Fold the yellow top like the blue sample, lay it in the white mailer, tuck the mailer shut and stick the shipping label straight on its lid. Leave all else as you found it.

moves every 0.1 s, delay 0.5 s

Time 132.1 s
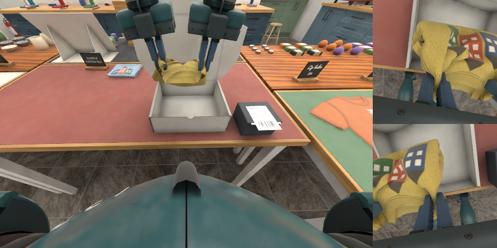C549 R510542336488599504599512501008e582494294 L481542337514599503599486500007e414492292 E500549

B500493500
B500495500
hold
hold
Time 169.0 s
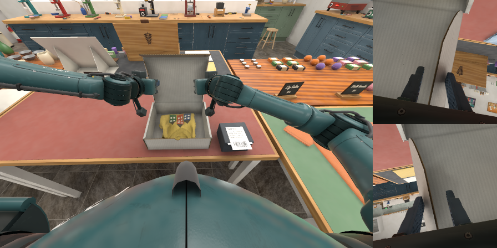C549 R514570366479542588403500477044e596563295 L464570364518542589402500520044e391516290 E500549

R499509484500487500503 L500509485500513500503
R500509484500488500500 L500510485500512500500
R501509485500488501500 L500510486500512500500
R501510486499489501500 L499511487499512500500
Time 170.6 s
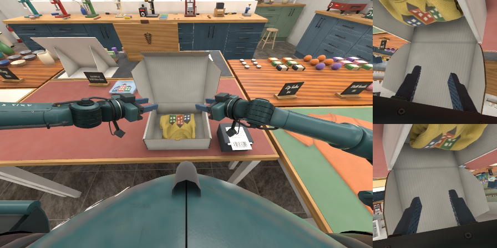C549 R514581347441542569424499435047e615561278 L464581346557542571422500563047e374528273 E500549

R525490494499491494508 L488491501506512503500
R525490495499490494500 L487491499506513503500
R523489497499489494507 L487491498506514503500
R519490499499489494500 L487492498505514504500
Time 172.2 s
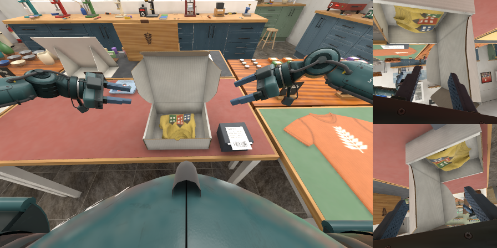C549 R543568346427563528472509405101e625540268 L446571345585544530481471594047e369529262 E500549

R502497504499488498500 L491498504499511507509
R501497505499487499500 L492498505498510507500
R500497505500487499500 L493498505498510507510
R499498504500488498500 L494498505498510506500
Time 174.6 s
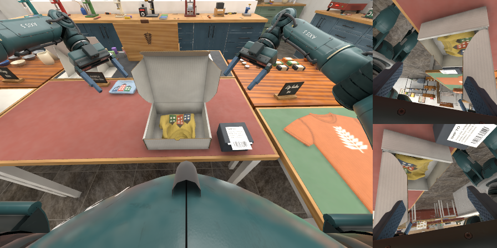C549 R545563355442572462556502417105e592535303 L432563353560571464553498585104e399520298 E500549

B538501500
B528501500
hold
hold
hold
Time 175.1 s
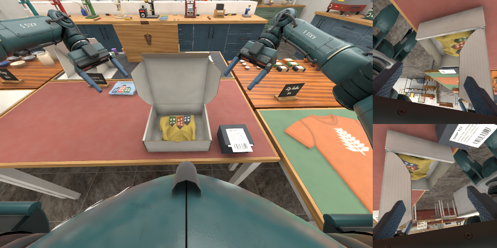C549 R545563355442572462556502417105e592535305 L432563353560571464553498585104e399520301 E500549

hold
hold
hold
hold
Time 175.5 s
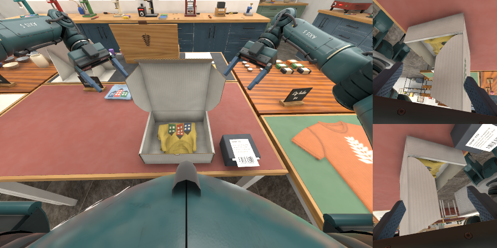C549 R545563355442572462556501417105e592535302 L432563353560571464553498585104e399520297 E500549

R498500499499500500500 L506500504499500500500
R495500499498500500500 L513500507498500500500
R489500499498500500500 L518500505
R482500500 L520500502499500500500
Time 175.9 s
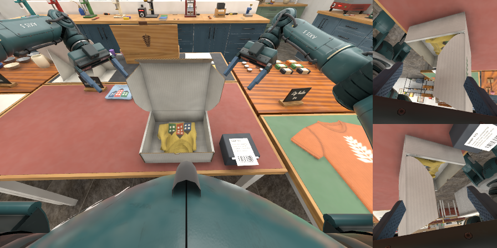C549 R545563355442572462556502417105e592535303 L432563353560571464553498585104e399520298 E500549

R477499499 L522499500
R475500499 L524500500
R476500500 L525500501
R477500500 L523500501
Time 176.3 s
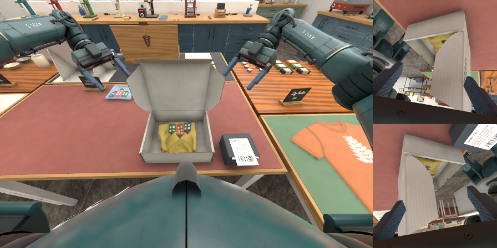C549 R544563355442571461556500417105e591535303 L436563355560571463553499585104e403521300 E500549

R481500500 L519500500
R485500500 L514499500
R490500500 L511500500
R493500499 L508500500
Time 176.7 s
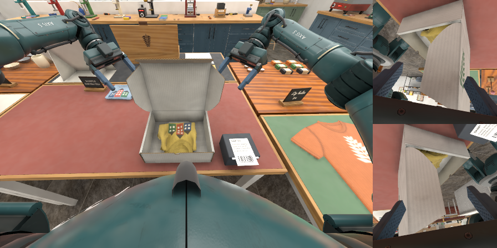C549 R534563354442571460556500417105e587535305 L446563355560571462553500585104e405520301 E500549

R496500499
hold
L500500500
hold
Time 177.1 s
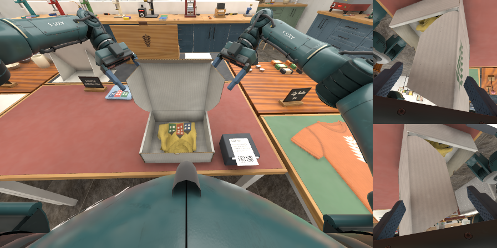C549 R526563355442571461556500417105e584536306 L453563355560571462553500585104e407520302 E500549

R500500500500500500496 L500500500500500500496
R498500500 L502500499
R497500500499500501495 L503501499500501501495
hold
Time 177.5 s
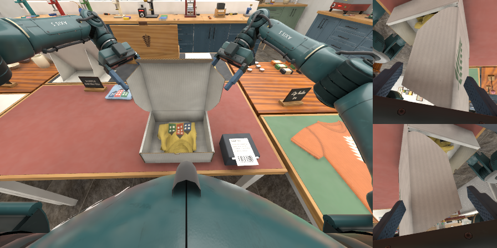C549 R525563354442571461556500417105e584536306 L455563355560571463553500585104e407520302 E500549

R500500500500500500495 L501500500500500500495
R500500500
R500500500500500500495 L500500500500500500495
hold
R500500500500500500495 L500500500500500500495
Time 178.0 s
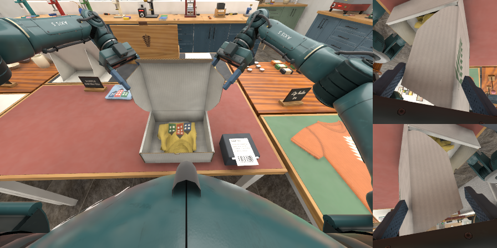C549 R524563354441570460556500417096e584536307 L456563355559571462554500584095e408520303 E500549

hold
hold
L501500500500500500505
R499500499500500500495
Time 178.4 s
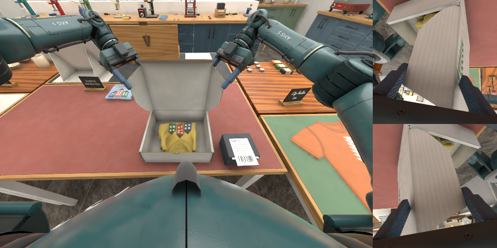C549 R524563354441570460556500417086e584536307 L456563355559571462554500584086e407520302 E500549

hold
hold
hold
R497501498 L502500499500500500500e501496499
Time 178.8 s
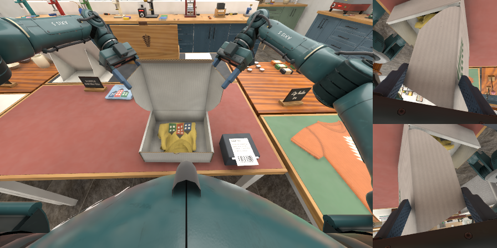C549 R524563354441570461555500417085e584536306 L455563355560571463553500585085e407520302 E500549

R495501497500501500500 L503500498500498500500
R494501497499504500500 L504500498500495500500
R493501497499507500505 L505500498499493500505
R493501496499509500500 L506500498499491499500
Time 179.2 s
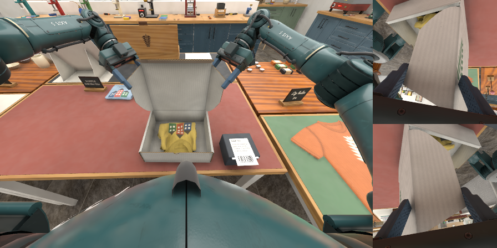C549 R524563354441571461554500416084e585536306 L456563355560571463553500585085e407520302 E500549

R493501496499509500500 L506500498500490499505
R492501496499510500505 L506500498500490500500
R492502497499510500500 L506500498500490500505
R493502497499509500505 L507500498500490499500
